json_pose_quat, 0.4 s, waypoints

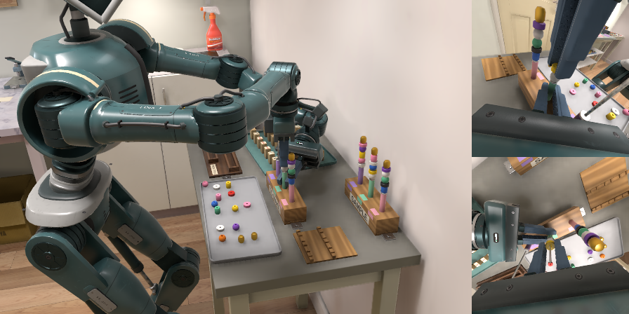R 471 -28 925, 0 0 -100, -4 -100 0, 17. L 472 -27 866, -44 -83 -34, -88 47 0, 11. Base. Camera 423 -1051 1478, -6 88 -47, 100 4 -6
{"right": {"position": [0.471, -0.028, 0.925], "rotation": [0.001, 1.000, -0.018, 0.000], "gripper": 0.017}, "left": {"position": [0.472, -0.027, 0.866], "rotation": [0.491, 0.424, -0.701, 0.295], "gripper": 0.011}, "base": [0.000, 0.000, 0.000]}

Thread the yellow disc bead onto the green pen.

{"right": {"position": [0.471, -0.028, 0.922], "rotation": [0.001, 1.000, -0.016, 0.000], "gripper": 0.011}, "left": {"position": [0.471, -0.027, 0.866], "gripper": 0.000}}
